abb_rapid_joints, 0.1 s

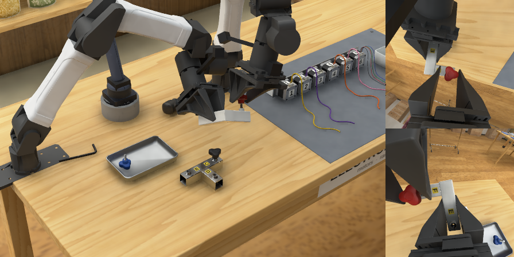R joints 76 39 77 77 153 -100, 323 63 145, 84 -30 -45, -14 -92 36, 25. L joints 23 8 86 73 75 18, 327 122 174, 10 -33 -94, 14 94 -32, 40. Camera 1216 -700 986, -63 49 -60, 60 80 2
T_ROB_R: MoveAbsJ [76.5,38.7,77.2,76.5,152.5,-99.7], vmax, fine, tool0;
T_ROB_R: g_MoveTo 24.6;
T_ROB_L: MoveAbsJ [23.2,7.5,85.9,73.3,74.7,18.0], vmax, fine, tool0;
T_ROB_L: g_MoveTo 39.6;

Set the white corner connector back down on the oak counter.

T_ROB_R: g_MoveTo 14.6;
T_ROB_L: MoveAbsJ [25.8,8.6,83.7,75.0,78.8,14.0], vmax, fine, tool0;
